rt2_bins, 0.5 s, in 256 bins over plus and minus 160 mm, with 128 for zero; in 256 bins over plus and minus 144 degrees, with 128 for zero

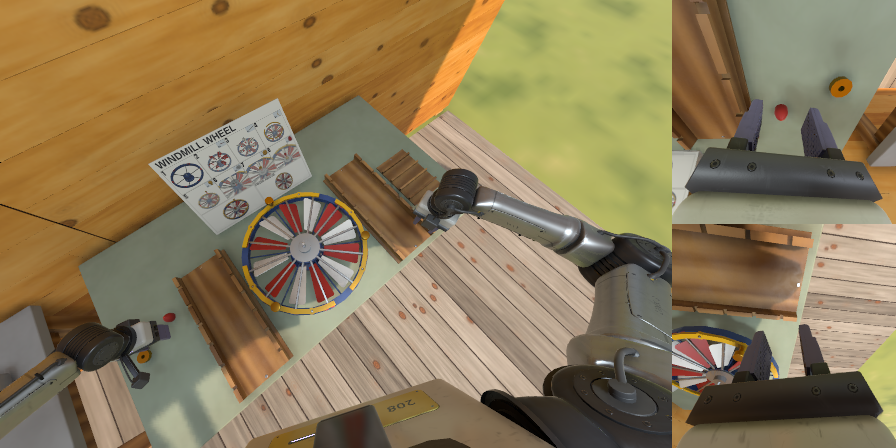R 384 -322 193, 0 1 -100, -76 -66 -1, 37. L 285 482 96, 0 0 -100, -22 98 0, 50. Base. Head -15 69. Camera 214 -14 800, 35 -9 -93, -26 -97 0

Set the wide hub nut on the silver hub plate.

0 128 128 128 128 128 128 156 107 190 90 128 128 166 121 128 128 128 128 128
